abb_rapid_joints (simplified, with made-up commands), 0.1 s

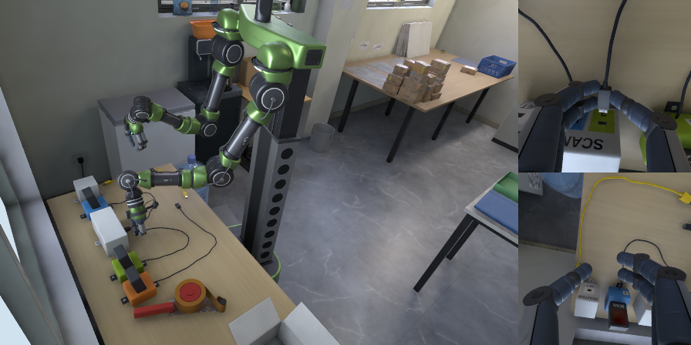R joints -14 9 115 -40 -106 -125, 510 -181 1022, -1 0 -100, -53 85 0, 31, tips 0 -24 145, 12 23 146, -12 23 146. L joints -9 18 75 -34 -105 -75, 562 195 857, 2 -8 -100, -21 97 -8, 10, tips 0 14 144, 12 -14 146, -12 -14 146. Torso joints 707. Base. Camera 600 1173 1906, -39 -70 -60, -91 40 13
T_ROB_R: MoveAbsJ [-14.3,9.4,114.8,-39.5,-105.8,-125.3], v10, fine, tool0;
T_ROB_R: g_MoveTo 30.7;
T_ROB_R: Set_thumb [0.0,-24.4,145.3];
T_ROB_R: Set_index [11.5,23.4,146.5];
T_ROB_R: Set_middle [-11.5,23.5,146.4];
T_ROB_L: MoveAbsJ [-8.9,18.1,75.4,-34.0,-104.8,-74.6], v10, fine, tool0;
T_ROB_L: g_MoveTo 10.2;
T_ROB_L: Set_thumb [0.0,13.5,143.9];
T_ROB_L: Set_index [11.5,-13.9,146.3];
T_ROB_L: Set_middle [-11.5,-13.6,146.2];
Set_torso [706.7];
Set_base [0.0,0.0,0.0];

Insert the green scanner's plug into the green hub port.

T_ROB_R: MoveAbsJ [-14.3,9.4,114.9,-39.5,-105.8,-125.3], v10, fine, tool0;
T_ROB_R: g_MoveTo 30.8;
T_ROB_R: Set_thumb [0.0,-24.7,145.1];
T_ROB_R: Set_index [11.5,23.0,146.4];
T_ROB_R: Set_middle [-11.5,24.1,147.0];
T_ROB_L: MoveAbsJ [-8.1,20.1,71.6,-33.6,-103.5,-73.3], v200, fine, tool0;
T_ROB_L: g_MoveTo 0.0;
T_ROB_L: Set_thumb [0.0,-11.6,130.8];
T_ROB_L: Set_index [11.5,10.0,134.3];
T_ROB_L: Set_middle [-11.5,8.8,136.0];
Set_base [0.2,0.1,0.0];
